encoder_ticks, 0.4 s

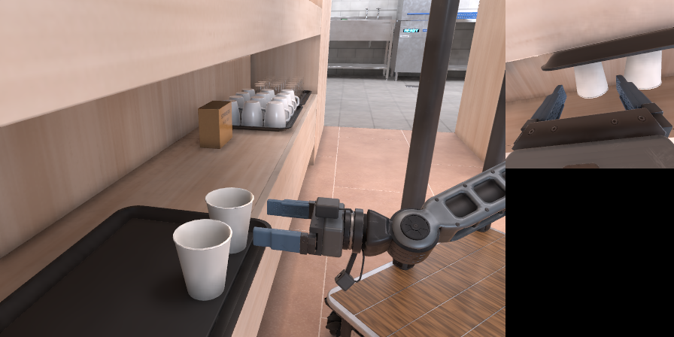R joints 38 -29 -19 96 47 34 -51, 650 -137 66, 70 -71 -1, 71 70 0, 94. Torso joints 166. Camera 959 324 370, -49 -80 -35, -85 52 -1
2480,1720,1826,3143,2585,2439,1462,94,166

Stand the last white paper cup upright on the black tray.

2468,1601,1808,3259,2565,2455,1437,94,166
